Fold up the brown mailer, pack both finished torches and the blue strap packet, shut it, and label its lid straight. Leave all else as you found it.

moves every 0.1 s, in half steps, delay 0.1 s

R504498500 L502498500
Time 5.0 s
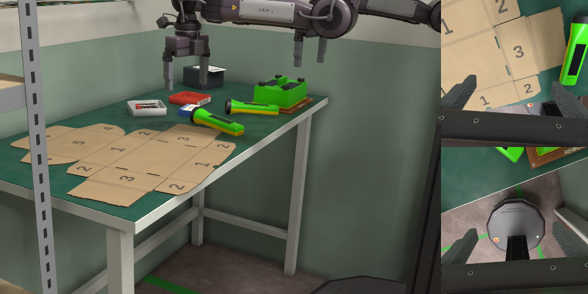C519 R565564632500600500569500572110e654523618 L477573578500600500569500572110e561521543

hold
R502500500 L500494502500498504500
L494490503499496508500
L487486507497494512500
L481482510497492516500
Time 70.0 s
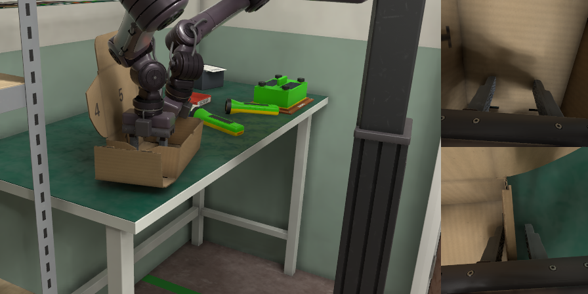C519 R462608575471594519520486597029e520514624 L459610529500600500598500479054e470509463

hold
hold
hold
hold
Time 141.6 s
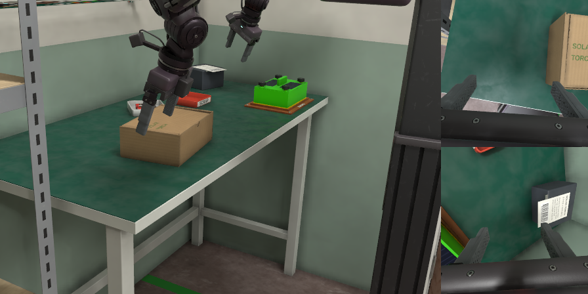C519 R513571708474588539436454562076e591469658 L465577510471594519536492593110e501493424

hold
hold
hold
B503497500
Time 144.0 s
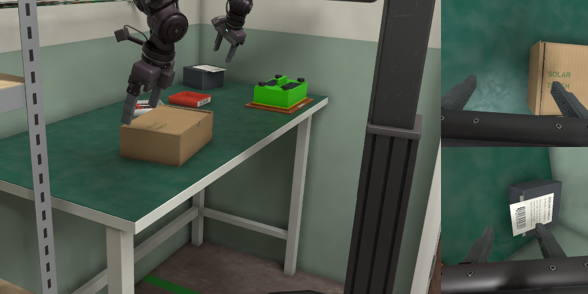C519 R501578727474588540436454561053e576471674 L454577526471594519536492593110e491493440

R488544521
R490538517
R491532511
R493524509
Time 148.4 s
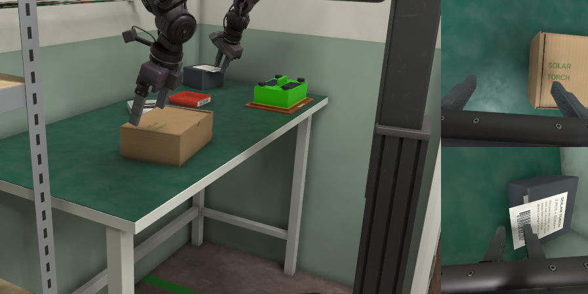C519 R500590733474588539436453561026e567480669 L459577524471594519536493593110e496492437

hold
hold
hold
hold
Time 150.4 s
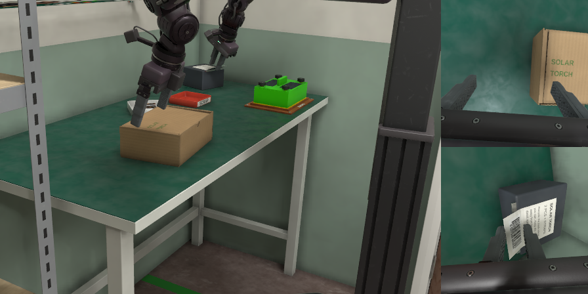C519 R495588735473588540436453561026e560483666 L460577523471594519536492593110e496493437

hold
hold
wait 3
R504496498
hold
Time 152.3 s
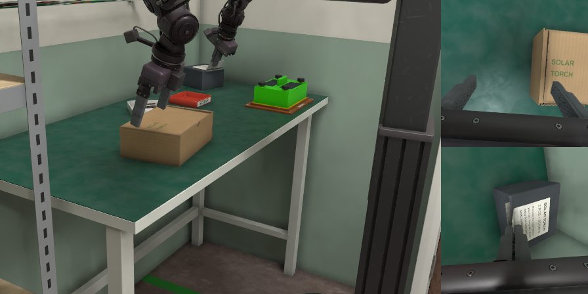C519 R494587736472587541437451560001e560483666 L460577523471594519536492593110e496493437

R509476489
R505456492
R498448498
R494450497
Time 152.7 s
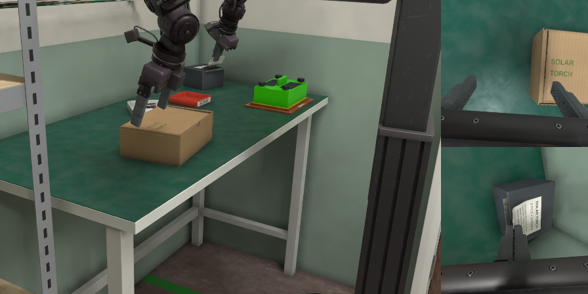C519 R495579736473588540436453561000e564478668 L460577523471594519536492593110e496493437

R494452499
R496452500
R495444484
R490430457502498500500e527458509
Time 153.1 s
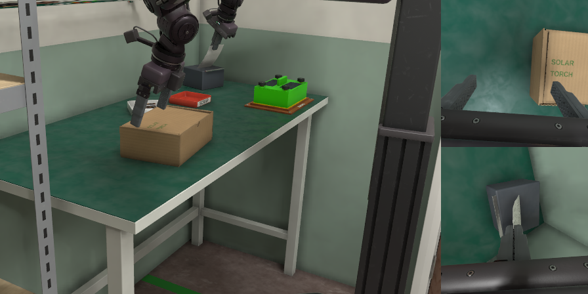C519 R493570736473588540436453561000e566474669 L460577523471594519536492593110e496493437

R486434432
R486454412502496502500
R485476402502492502500
R487492400502492502500
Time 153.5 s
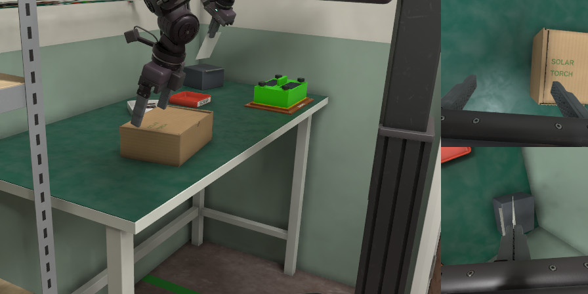C519 R490558720471587540435451558000e574466671 L460577523471594519536492593110e496493437

R485496398502492504500
R487500396500492504500
R487498396502492504500e494496499
R487498398502492504500e486494499
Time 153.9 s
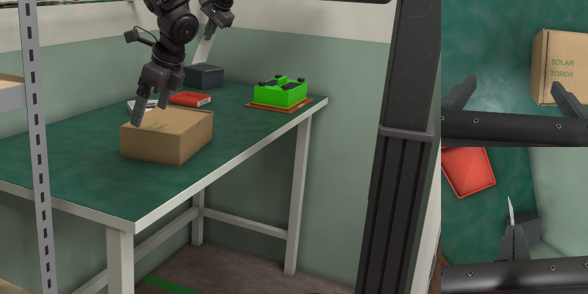C519 R486558697466586539433449554000e579467671 L460577523471594519536492593110e496493437

R487498398502490504500e482498500
R489500397502490502500e474502498
R487498396502492502500e462502497
R487498398502492504500e458500494
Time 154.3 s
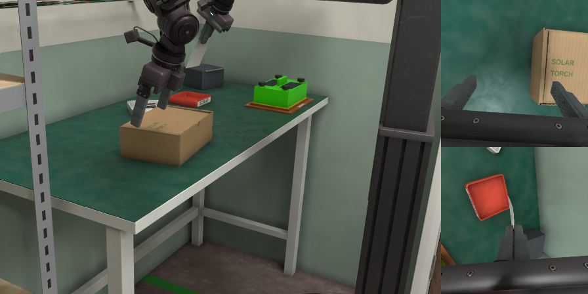C519 R483557674461584538431446548000e576466671 L460577523471594519536492593110e496493437

R487500398502492504500e451502490
R487498398502492504500e443504489
R489498399502492502500e433504486
R489498397502492502500e426506477
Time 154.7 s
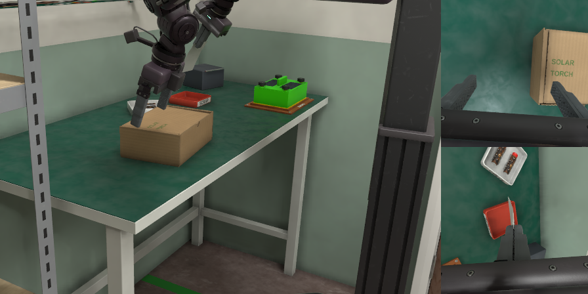C519 R480557652456582537430443543000e566466669 L460577523471594519536492593110e496493437

R487498396502490504500e424506473
R487498398502490504500
R489498399502492502500
R489498399502492502500
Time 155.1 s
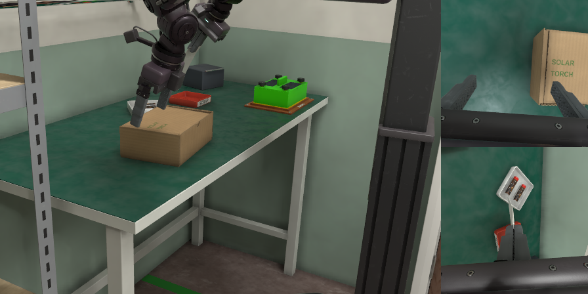C519 R477557629452580535428441537000e549468663 L460577522471594519536492593110e496493437

R487498398502492504500e413510438
R487498398502492504500e409490421
R489498399502492504500e404468407
R489498399504492504500e410460389
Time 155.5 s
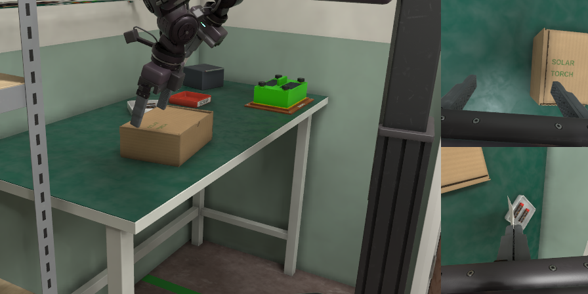C519 R474557606447579533428438531000e530469649 L460577522471594519536492593110e496493437

R489498399504492502500e423458379
R489502401502494502500e441460376
R485512402500494502500e455472375
R480520406500496502500e470502393
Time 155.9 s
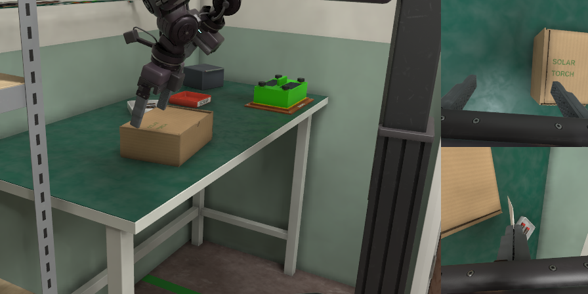C519 R470558583444576532428436526000e512460623 L460577522471594519536492593110e496493437

R481524418e481526418
R485524440500498500500e489530443
R489514465e495518465
R499506486
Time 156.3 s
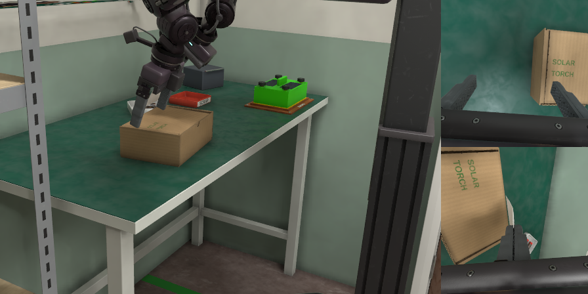C519 R466563567443576531428436525000e507463603 L460577522471594519536492593110e496493437

hold
R504498502
hold
hold
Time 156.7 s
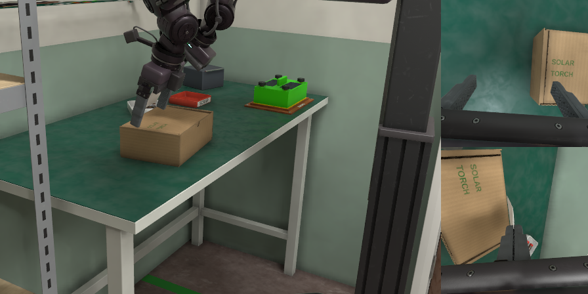C519 R465564566443576531428436525000e507464601 L460577522471594519536492593110e496493437

R502498502
R502500504
R501500506
hold
hold
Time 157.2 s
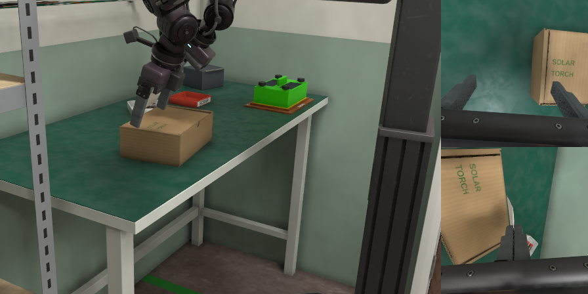C519 R465564567443576531427436525000e507464602 L460577522471594519536492593110e496493437

R504498500
hold
R502506500
R502514500
R502524502500502500500
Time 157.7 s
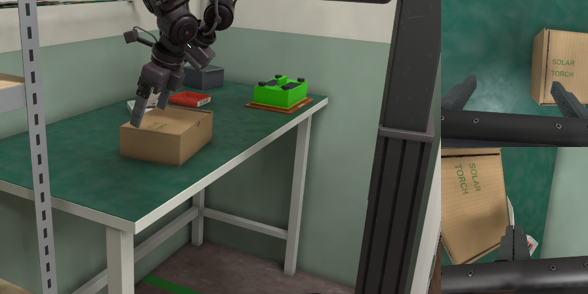C519 R465564567443576531427436525000e507464602 L460577522471594519536492593110e496493437

R502528502
R510524499
R521518494
R527518492
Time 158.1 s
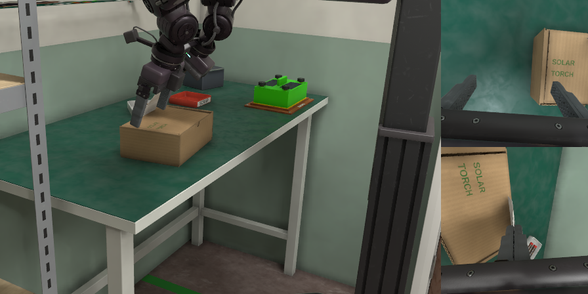C519 R466570567443576532428436525000e507468600 L460577522471594519536492593110e496493437

R529522491e501528494
R529528493e502540504
R527530494e504540498
R525534494
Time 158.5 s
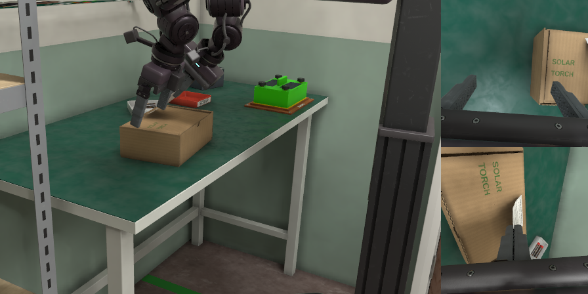C519 R471575565443576531428436525000e508475599 L460577522471594519536492593110e496493437

R521534494e507538495
R516530495e508538503
R512526497e505530507
R510520499e506524505
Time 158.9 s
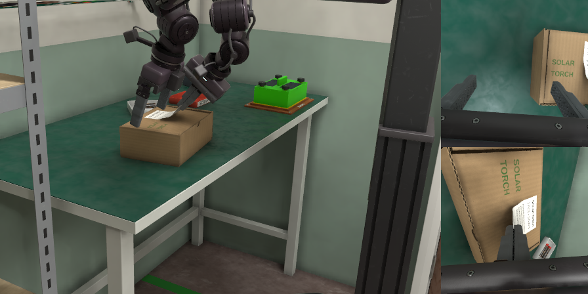C519 R475583563443576532428436525000e509483598 L460577522471594519536492593110e496493437

R508514501e505520507
R506508501
hold
hold
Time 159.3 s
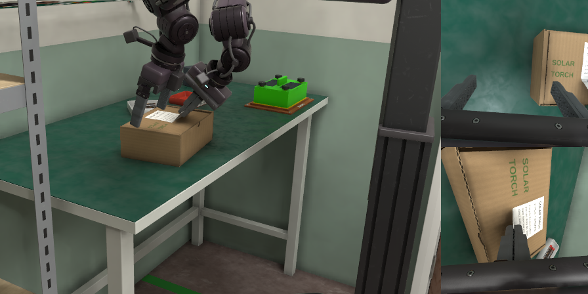C519 R476586563443576532428435525000e510487599 L460577522471594519536492593110e496493437

hold
R502498500500500500500
hold
hold
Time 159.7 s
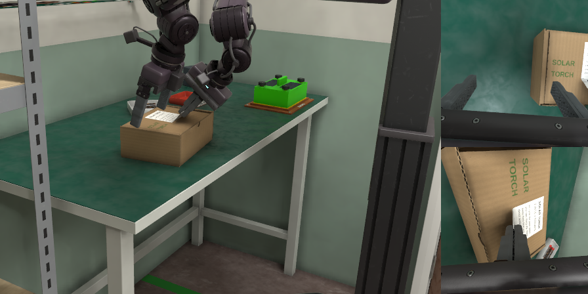C519 R476586563442575532428435525000e510487599 L460577522471594519536492593110e496493437

hold
R502498500500500500514
hold
hold
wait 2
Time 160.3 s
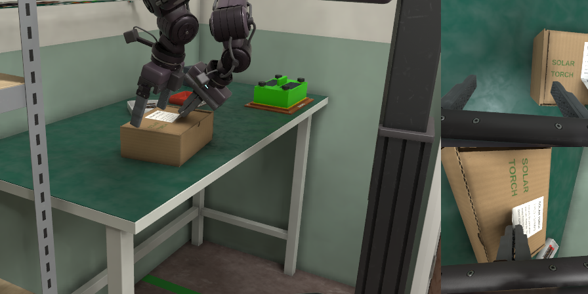C519 R476586563443575532428435525014e510487599 L460577522471594519536492593110e496493437

hold
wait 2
R508498501
R523494494498500498500
R537490489
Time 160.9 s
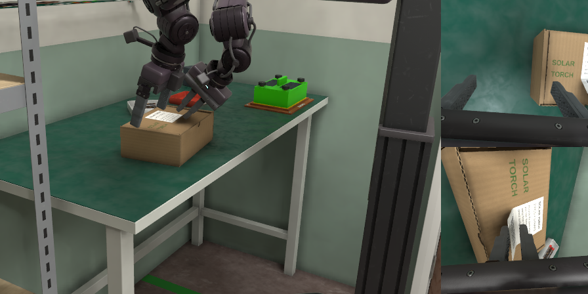C519 R476586563443575532428435525014e510487599 L460577522471594519536492593110e496493437

R547486486e500500480
R534488497e496484474
R483496535e493468513
R444508559e499482558
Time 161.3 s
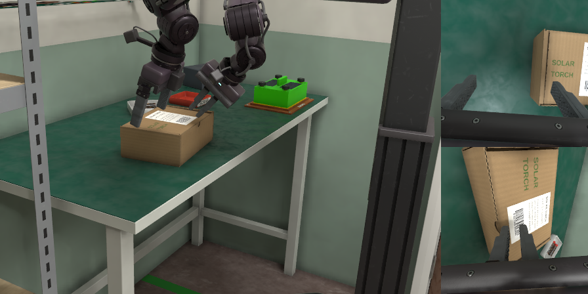C519 R484584561443576531428436525014e510486596 L460577522471594519536492593110e496493437

R454524546e507512555
R482530518e512530527
R500516502
R502500498
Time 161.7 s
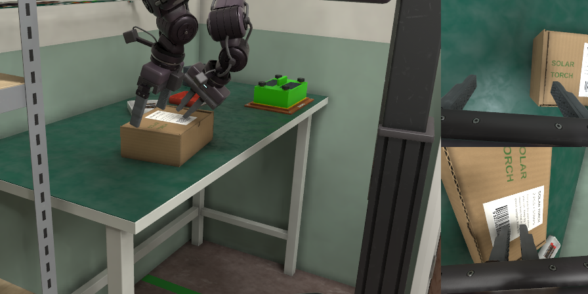C519 R475588570443576531428436525013e511488606 L459577523471594519536492593110e496493437

R496488502e503502512
R483480507
R465486515
R458496516
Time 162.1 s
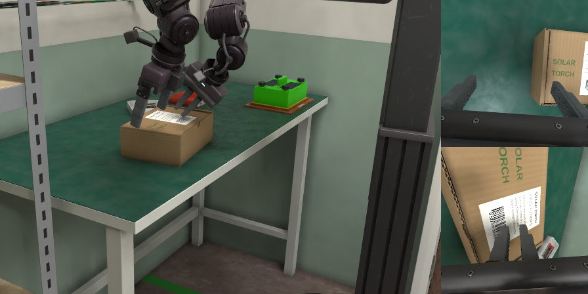C519 R473586570443576531428436525014e511487608 L460577522471594519536492593110e496493437

R473512512
R489520505e504514500
R500512500e504512502
R500502502e504508504
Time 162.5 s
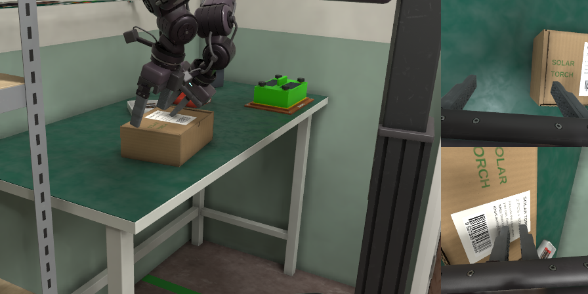C519 R466588572443576531427436525013e511487609 L460577522471594519536492593110e496493437

R494490503e503502512
R481482508e501494514
R463486515e497486508
R458496516
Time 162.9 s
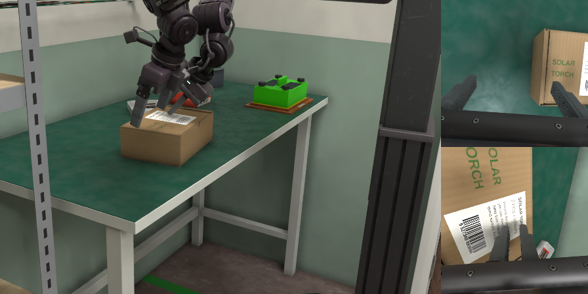C519 R464586573443576531427436525014e512487612 L459577522471594519536492593110e496493437

R475512512
R491520505
R500512502
R498504504
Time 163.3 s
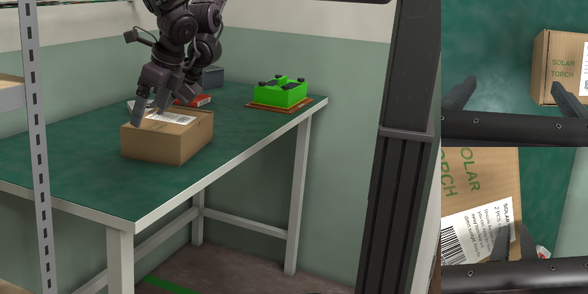C519 R458588575443576531428436525013e511486611 L460577522471594519536492593110e496493437

R491492505
R485484507
R489486505
hold
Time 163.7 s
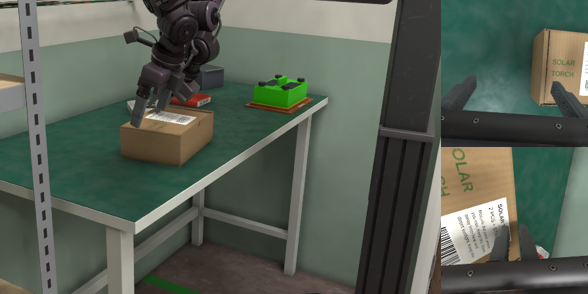C519 R456586576444576531427436525014e511485612 L459577522471594519536492593110e496493437

R506496501
hold
hold
R510480505500500500540 L502498496
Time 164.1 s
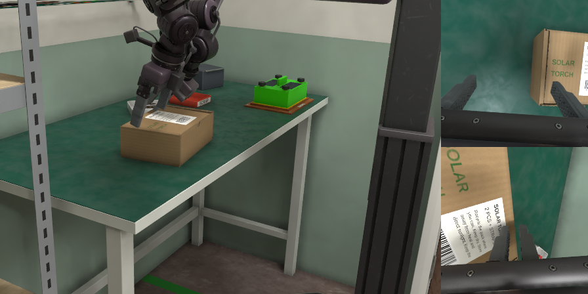C519 R456586576443576531428436525014e511485612 L460577522471594519536492593110e496493437

R521458510500500500540 L505496490
R534442519500502500540e501466532 L509494485
R550436529498506500540e504464541 L510492481
R563450540496510498540e510472549 L510492479
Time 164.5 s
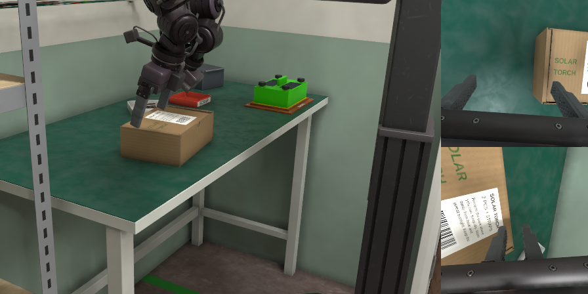C519 R460578578444577531427436526029e511480617 L460576520471594519536492593110e497491435

R570472549494512495500 L510492481
R574488553492514495500e518480548 L508492481
R575496557491516493500e518470546 L508494481
R577500557491518493500e524480548 L510494479500502500500
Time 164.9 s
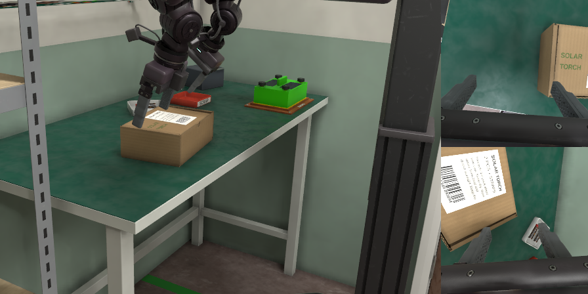C519 R474571588448579532429439535069e515475628 L462575515471594519536492593110e500487432

R579500555493518493500e529494553 L508492477
R579500555493516493500e537496558 L508492479
R576500553491516493500e543492560 L510494481
R560498544492512495500e540490548 L507494485
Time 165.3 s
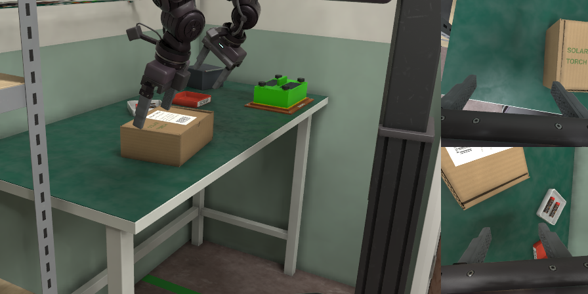C519 R491571600457584532431446548069e522472640 L463574510471594520536492593110e503482428

R543500530496508498500 L505496488
R523500514498506498500 L505498494
hold
hold
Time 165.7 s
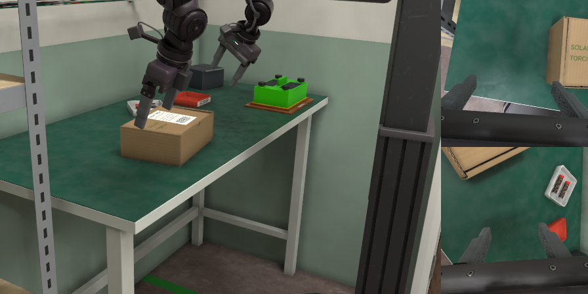C519 R501571607461586532433450555069e528471648 L464573508471594520536492593110e505479426

hold
hold
hold
R504500502
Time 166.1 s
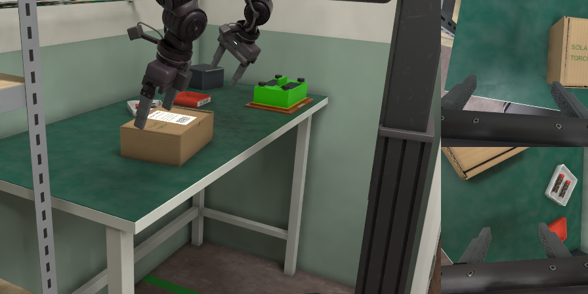C519 R501570607462587532433450555069e528471648 L464573508471594520536492593110e505479426

R506500503 L504498502
hold
L502498502
hold
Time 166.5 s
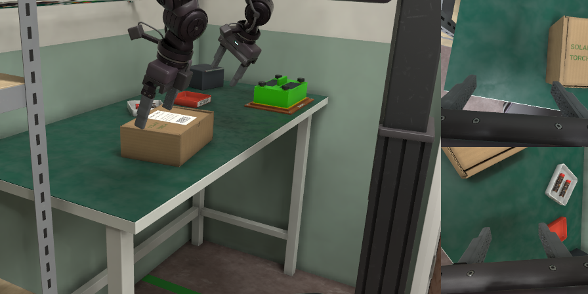C519 R501571607462587532433450555069e528471648 L464573508471594520536492593110e505479426

hold
hold
hold
hold
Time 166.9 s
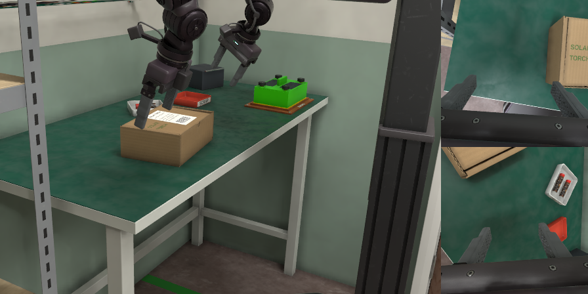C519 R501571607462587532433450555069e528471648 L464573508471594520536492593110e505479427

hold
hold
hold
hold
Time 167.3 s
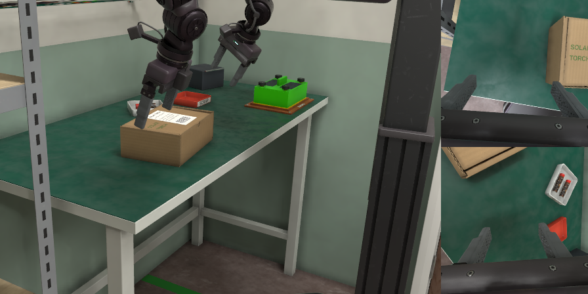C519 R501571607462587532433450555069e528471648 L464573508471594520536492593110e505479427

done
